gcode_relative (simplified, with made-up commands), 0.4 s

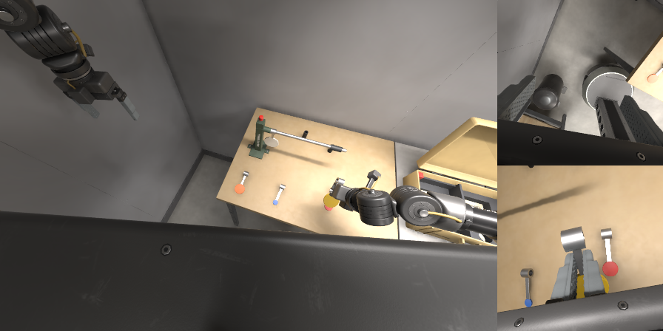R 377 -306 147, 56 1 -83, -22 -96 -16, 10. L 465 415 389, 0 0 -100, 0 -100 0, 110. Camera 114 4 776, 47 3 -88, 7 -100 0

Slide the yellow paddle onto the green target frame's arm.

T1 G91 G1 X8.9 Y-12.0 Z4.7 A-1.1 B-4.5 C-0.8 S0.0
T2 G91 G1 X0.0 Y-0.1 Z0.0
